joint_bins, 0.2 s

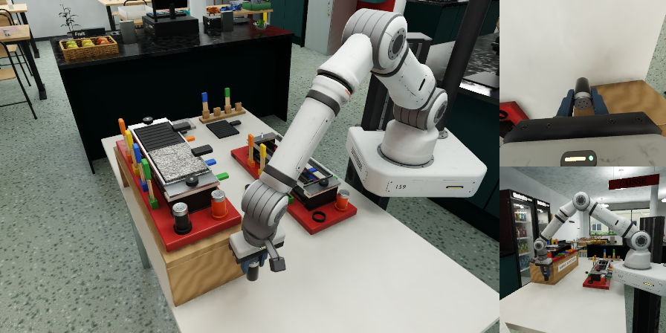R joints 48 50 88 -16 46 116, 428 -472 104, -18 -10 -98, 47 -88 0, 31. Torso joints 611. Base. Camera 937 -472 719, -83 -1 -56, -1 100 0

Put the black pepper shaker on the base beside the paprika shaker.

125 108 163 126 115 151 0 128 128 128 128
